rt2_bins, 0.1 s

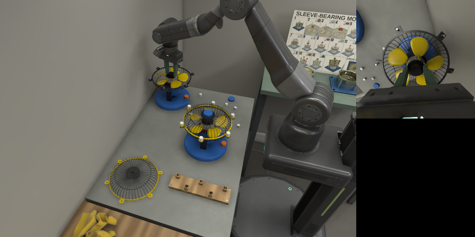R 659 -200 169, 0 0 -100, 95 -30 0, 39. Base. Camera 287 779 862, 24 -68 -69, -95 -31 -2

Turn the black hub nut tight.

0 128 128 128 128 128 171 164 128 128 128
